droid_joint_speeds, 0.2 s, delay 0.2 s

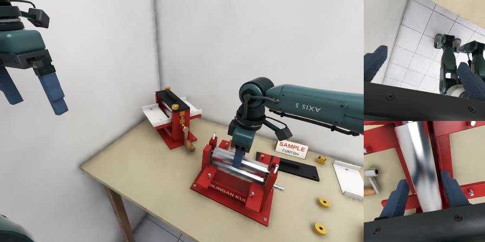R joints 99 9 -103 71 -78 82 -19, 522 -7 153, 0 1 -100, -98 19 0, 51. L joints 14 118 13 112 127 -103 26, 300 387 377, 0 0 -100, 0 -100 0, 110. Torso joints 379. Base. Head 19 33. Camera 113 30 527, 79 28 -55, 33 -94 0

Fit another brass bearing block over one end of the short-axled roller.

[0.12, 0.51, 0.07, 1.12, -0.08, -0.02, -0.23, 0.53, -0.01, 0.00, 0.00, 0.00, 0.00, 0.00, 0.00, 0.00, 0.000, 0.000, 0.000, 0.00, 0.00, 0.00]
